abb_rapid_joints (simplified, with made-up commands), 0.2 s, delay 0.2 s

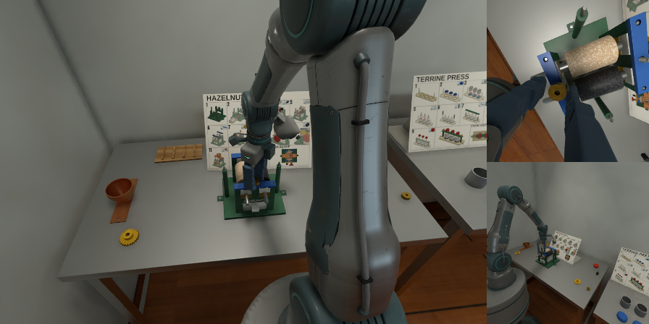R joints -8 18 122 0 39 136, 460 63 157, 0 0 -100, 80 -60 0, 38. Torso joints 192. Base. Camera -80 147 713, 74 -6 -67, -9 -100 -2
MoveAbsJ [-8.5,18.3,122.4,-0.3,39.5,135.6], v10, fine, tool0;
g_MoveTo 37.8;
Set_torso [192.3];
Set_base [0.0,0.0,0.0];

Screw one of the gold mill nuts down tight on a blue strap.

MoveAbsJ [-10.2,18.7,121.6,0.3,39.9,81.2], v50, fine, tool0;
Set_base [0.0,-0.1,0.0];
